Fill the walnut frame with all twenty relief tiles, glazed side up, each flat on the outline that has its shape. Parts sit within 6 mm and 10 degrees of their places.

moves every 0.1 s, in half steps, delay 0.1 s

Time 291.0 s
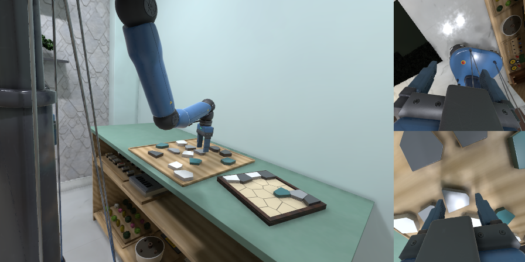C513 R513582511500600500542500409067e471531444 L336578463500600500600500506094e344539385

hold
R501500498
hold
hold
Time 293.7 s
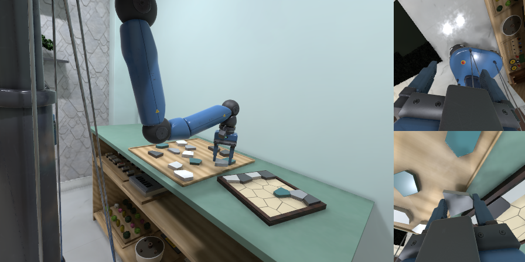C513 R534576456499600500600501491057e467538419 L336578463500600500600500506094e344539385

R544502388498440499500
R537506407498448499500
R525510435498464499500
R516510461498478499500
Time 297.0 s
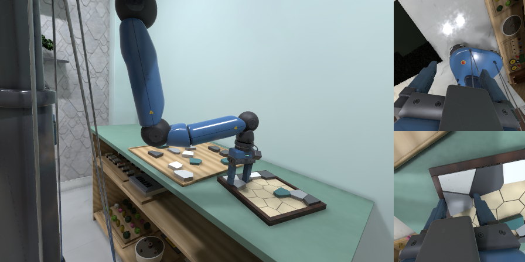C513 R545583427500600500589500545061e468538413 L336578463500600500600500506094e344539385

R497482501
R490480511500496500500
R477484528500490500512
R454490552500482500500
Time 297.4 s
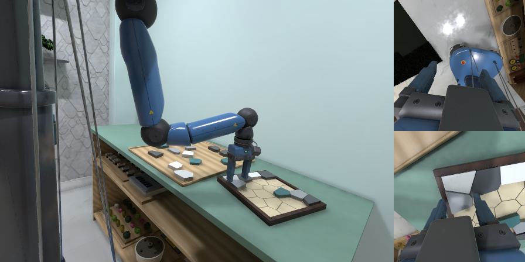C513 R544579429500600500588500547061e468538413 L336578462500600500600500506094e344539385

R433498574500476500500
R422500587500472500500
R418500592502468501500
R418500594502468501500
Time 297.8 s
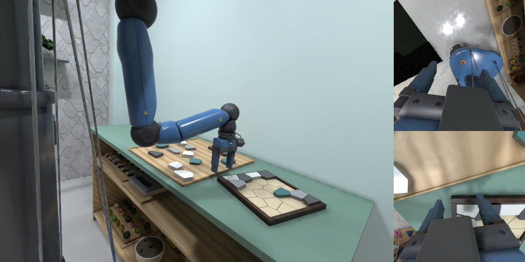C513 R529579446501600499578500563073e460539413 L336578463500600500600500506094e344539385

R418500594499468502500
R417500596499468502500
R415502595502468501500
R415500595502468501500
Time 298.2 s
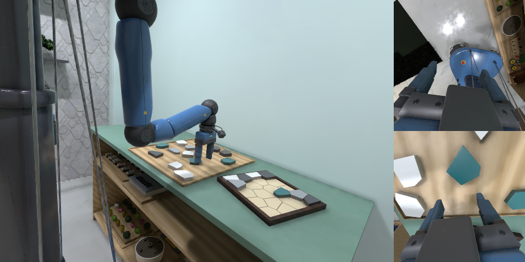C513 R511579466501600499560500580073e454540413 L336578463500600500600500506094e344539385

R417500596501468503500
R417500596501466503500
R417500596502466501500
R417500596502468501500
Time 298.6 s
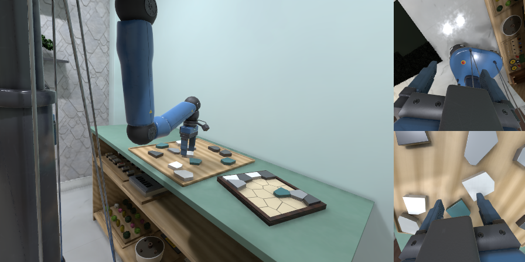C513 R492579487501600499538500593073e455540418 L336578463500600500600500506094e344539385

R417500596501468503500
R417498596501468503500
R419500596502468501500
R427506586502472501500
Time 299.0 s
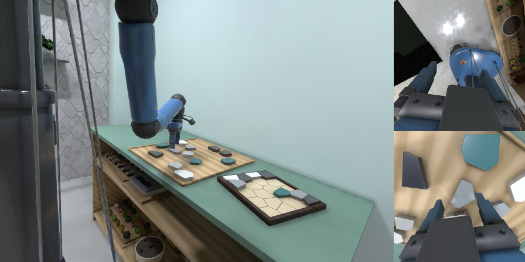C513 R473579508501600500514500599073e455538430 L336578463500600500600500506094e344539385

R438512571502476501500
R458512551502484501500
R477510530500490500500
R489504513
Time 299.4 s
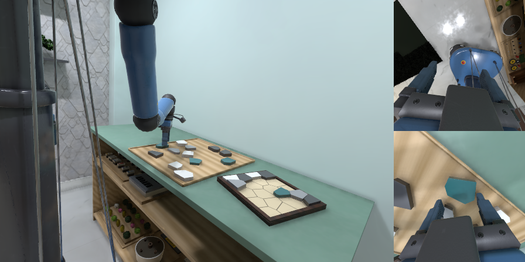C513 R462581521501600500498500600073e453534442 L336578463500600500600500506094e344539385

R496500505
hold
hold
R503514499
R503526499502500501481
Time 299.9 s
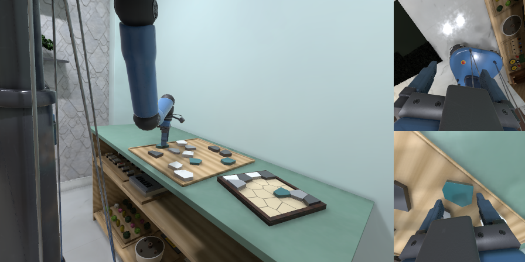C513 R461582522501600500497500600073e453533444 L336578463500600500600500506094e344539385

R500520500
R500506500
hold
hold
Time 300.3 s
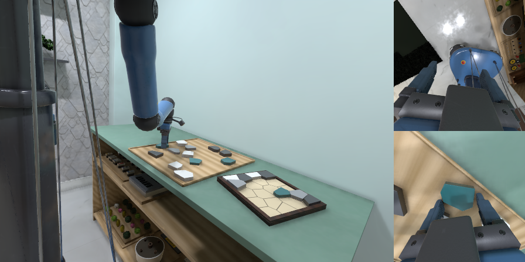C513 R461585522501600500497500600064e453534443 L336578463500600500600500506094e344539385

hold
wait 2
R500482500
R501466498
R510462489499502502500
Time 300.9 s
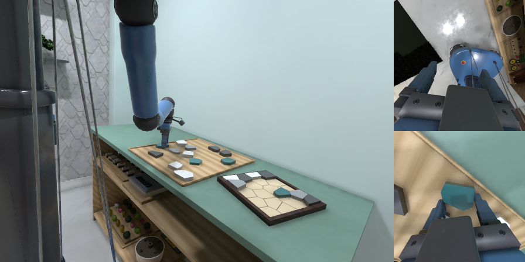C513 R461584522501600501497500600063e453534443 L336578463500600500600500506094e344539385

R526466475497504501500
R550478454498508499500
R572492434500512500500
R588500421500514500500
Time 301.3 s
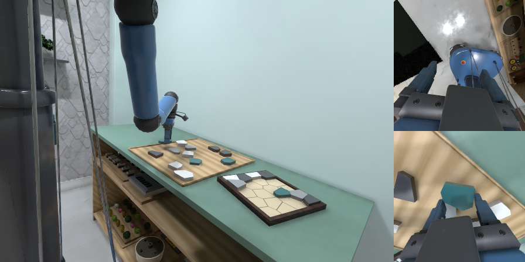C513 R467577517500600500500500600063e454535440 L336578463500600500600500506094e344539385

R592500416500514500500
R592498416500514500500
R592500416498514499500
R594500415499514497500
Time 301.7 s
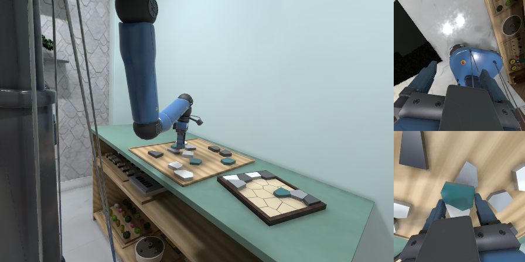C513 R487577499499600501511499599063e457538427 L336578462500600500600500506094e344539385

R594500415499514497500
R593500417498514499500
R592500416498514499500
R593498417500514500500
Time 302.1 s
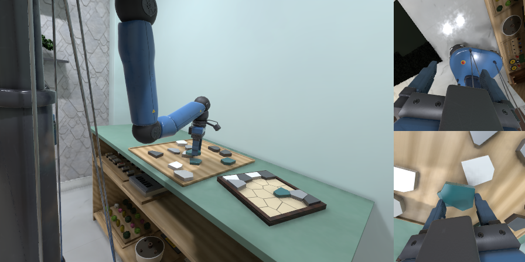C513 R507577480500600500522500598063e459539420 L336578463500600500600500506094e344539385

R593498417500514500500
R594500415499516497500
R596500415499516497500
R596498415498514499500
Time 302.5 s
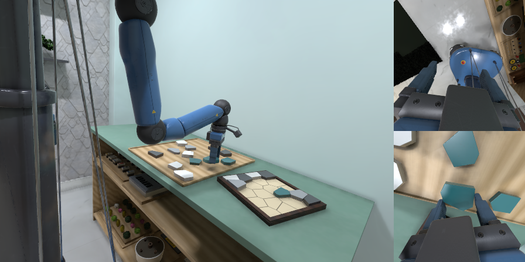C513 R528577462499600501533500595063e464539419 L336578463500600500600500506094e344539385

R594500415498514499500
R594500415499514497500
R593498418499514497500
R583498428500512500500
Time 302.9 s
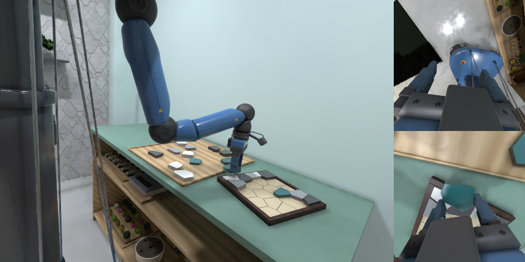C513 R548577443500600500543500590063e475536418 L336578463500600500600500506094e344539385

R571500438500510500500
R552504457498508499500
R530506475
R514504490
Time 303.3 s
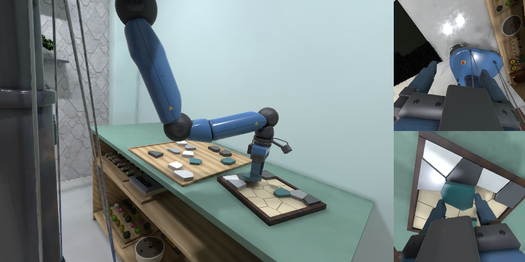C513 R563578430499600500550500587063e486532416 L336578462500600500600500506094e344539385

R503500497501500498500
hold
R500498500
hold
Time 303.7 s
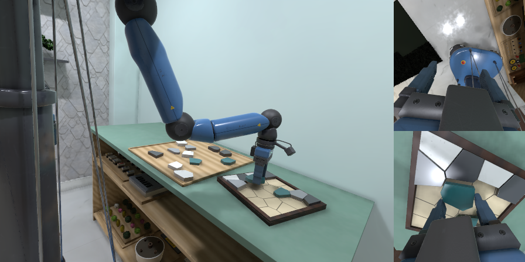C513 R565579428500600500550500586063e487532415 L336578463500600500600500506094e344539385

hold
R500502500500502500500
R500506500
R500512500
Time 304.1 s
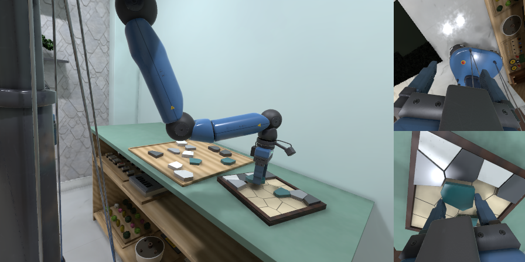C513 R565579428500600500551500586063e487532415 L336578463500600500600500506094e344539385

R500516500
R500516500
R498514499
R497510501
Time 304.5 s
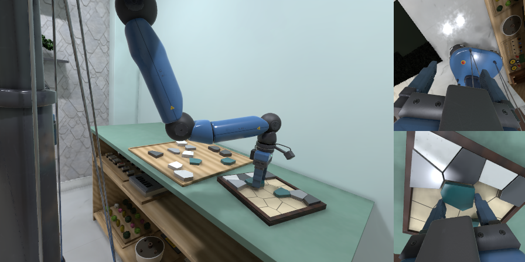C513 R565583428500600500551500586063e487532415 L336578463500600500600500506094e344539385

R497506503500500500510
R497502503500500500504
hold
hold
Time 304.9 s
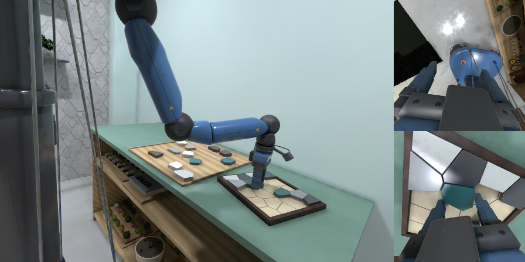C513 R565584429500600500551500586073e486532415 L336578463500600500600500506094e344539385

hold
hold
hold
hold
R500490500
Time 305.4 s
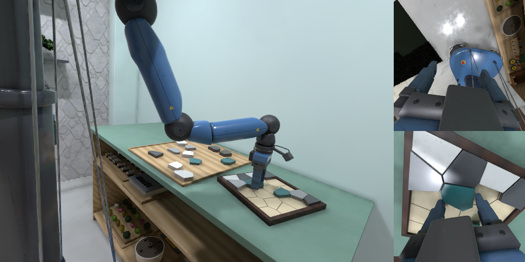C513 R565584429500600500551500586067e486532415 L336578463500600500600500506094e344539385

R497480501500502500500
R490476509500510500500
R479476522500524500500
R457486542500546500500
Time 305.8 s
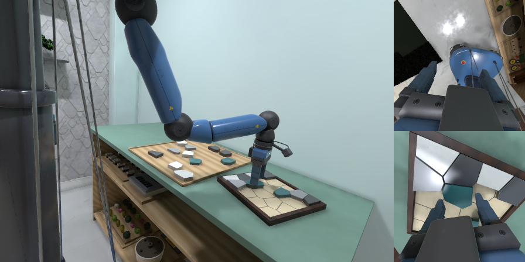C513 R563580430500600500556500583067e486532416 L336578462500600500600500506094e344539385

R441496560500566500500
R430500571500578500500
R426500576502582501500
R426500578502584501500
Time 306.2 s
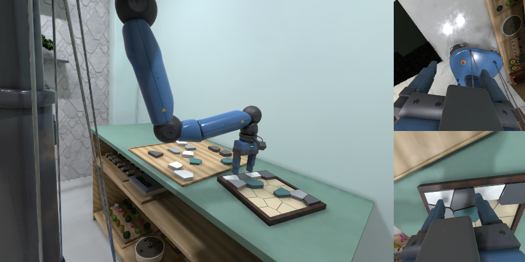C513 R550579444501600500590499545067e477535418 L336578463500600500600500506094e344539385

R426500576499586502500
R426500576501586503500
R426500578502586501500
R426500578500586500500
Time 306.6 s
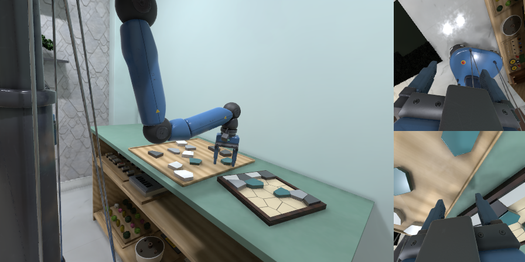C513 R533579461500600500598500481067e468538420 L336578463500600500600500506094e344539385

R424500577502586501500
R426500578502586501500
R426500578502584501500
R426500578502584501500
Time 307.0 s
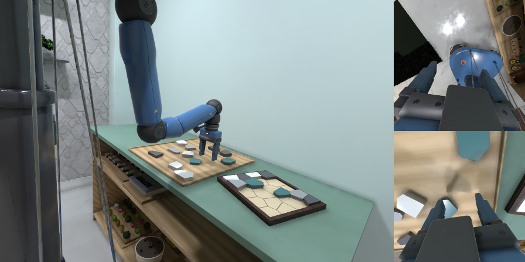C513 R516579478501600500567499425067e462538422 L336578463500600500600500506094e344539385

R428500576502584501500
R435502568502576501500
R446506557501564503500
R462510542501544503500
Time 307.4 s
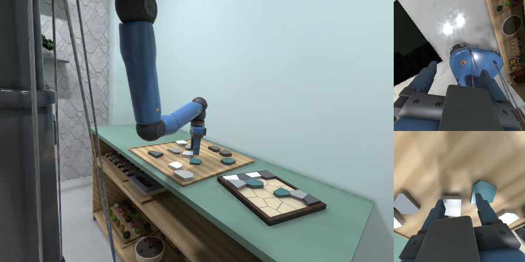C513 R501579493501600500514500401067e460538426 L336578463500600500600500506094e344539385

R478510526500526500500
R492506512500514500500
R497502503502504501500
hold
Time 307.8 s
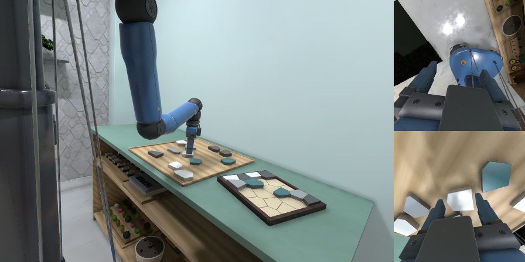C513 R497581498500600499495499400067e460537429 L336578463500600500600500506094e344539385

hold
R503510499
R502520501500500500482
R500516500
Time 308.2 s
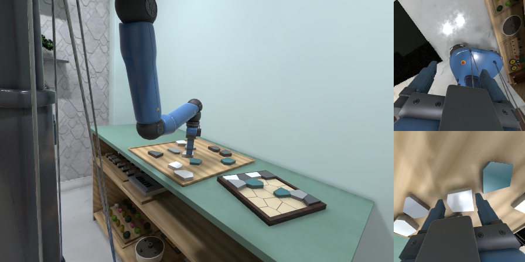C513 R497583498500600500496500400067e460538428 L336578463500600500600500506094e344539385

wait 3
R500500500
hold
hold
R500484500
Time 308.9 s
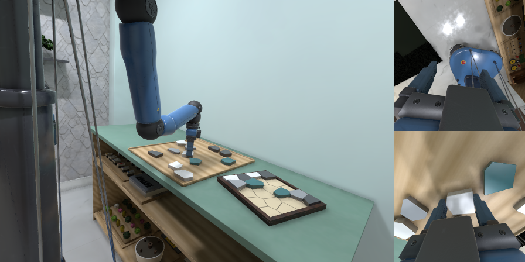C513 R497584498500600500496500400059e460538428 L336578463500600500600500506094e344539385

R503466499500498500500
R514460490500490500500
R529464478500482500500
R556478461500466500500
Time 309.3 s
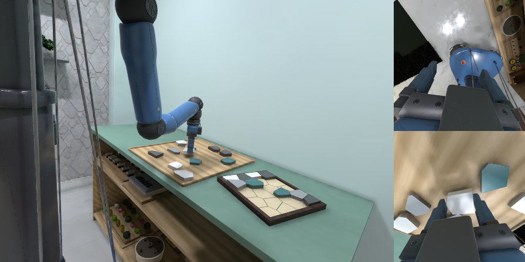C513 R498578497500600500499500400059e460537429 L336578463500600500600500506094e344539385

R584492443500448500500
R599498431500438500500
R605500425498434499500
R608500424498434499500
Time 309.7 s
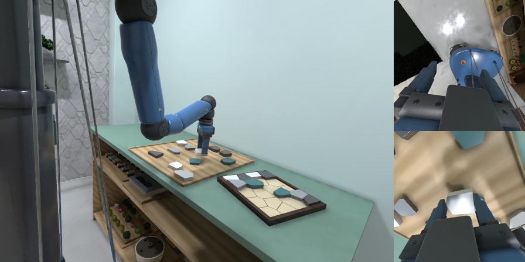C513 R515576486500600501534501406059e464537427 L336578463500600500600500506094e344539385

R607498426498434499500
R607498426499434497500
R607500426501432498500
R607500426501432498500
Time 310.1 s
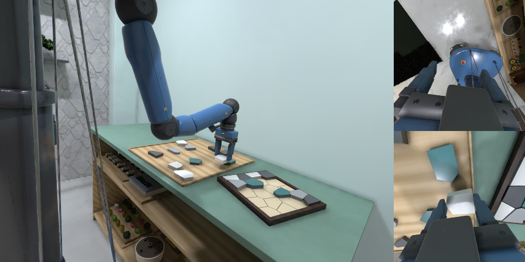C513 R538576469500600500575500434059e474535426 L336578463500600500600500506094e344539385

R610498424499434497500
R609498426498434499500
R607498426498432499500
R607498426499432497500
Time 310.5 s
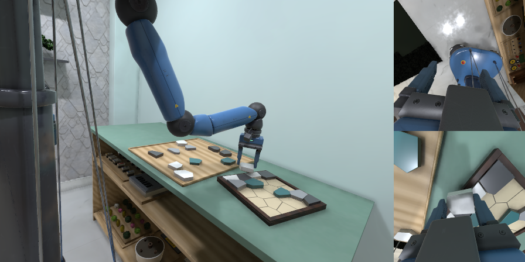C513 R562576453499600500598501479059e489530424 L336578463500600500600500506094e344539385

R607498428501434498500
R596498434501442498500
R579498445499452497500
R556504463499466497500
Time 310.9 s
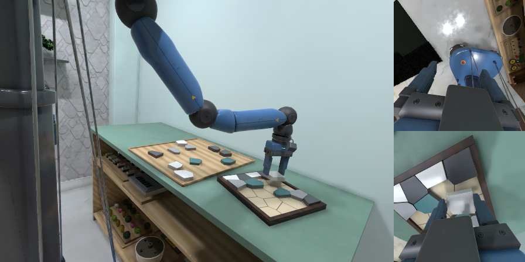C513 R585576437499600501596500528059e507519421 L336578463500600500600500506094e344539385

R533506480500478500500
R514504490500490500500
hold
hold
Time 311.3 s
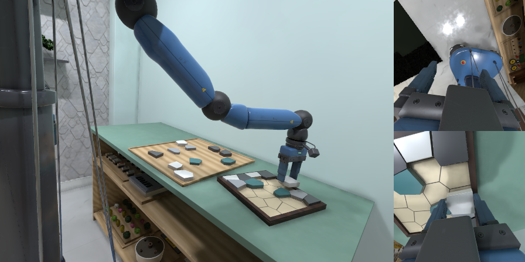C513 R593577431499600500589500545059e515512419 L336578463500600500600500506094e344539385

hold
R501506503
R501514503
R501514503
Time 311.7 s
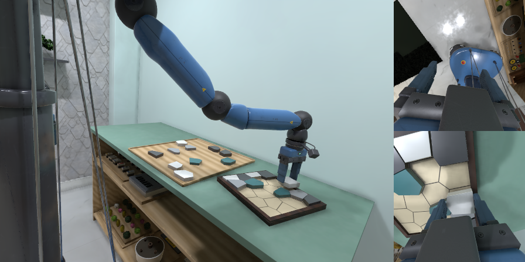C513 R593578432500600500590500545059e515512419 L336578463500600500600500506094e344539385

R500510500
R500504500
hold
hold
R498504499
